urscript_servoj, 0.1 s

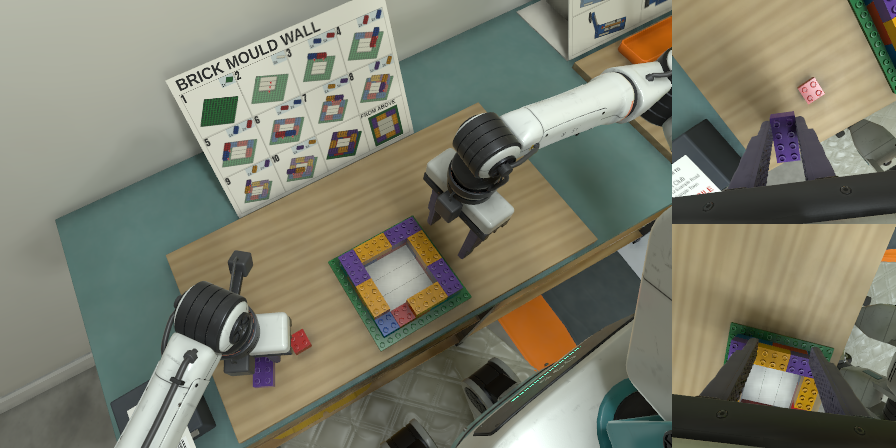R joints 91 33 -82 115 -85 98 -10, 383 -102 115, 0 0 -100, -100 -3 0, 67. L joints 97 62 -90 119 96 -94 27, 395 265 108, 1 0 -100, -50 -86 -1, 30. Torso joints 319. Base. Camera 206 196 834, 39 -19 -90, -56 -83 -6
servoj([1.5897, 0.5796, -1.4237, 2.0000, -1.4917, 1.7035, -0.1711]) # right
rq_move(121) # right
servoj([1.6977, 1.0784, -1.5712, 2.0712, 1.6689, -1.6353, 0.4679]) # left
rq_move(195) # left
set_torso([0.319])
set_base([0.000, 0.000, 0.0000])

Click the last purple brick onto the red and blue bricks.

servoj([1.5816, 0.6826, -1.4156, 1.9459, -1.5029, 1.7197, -0.3812]) # right
servoj([1.6996, 0.9979, -1.5470, 2.0975, 1.6986, -1.6450, 0.4176]) # left
rq_move(255) # left
set_base([0.000, 0.000, 0.0002])
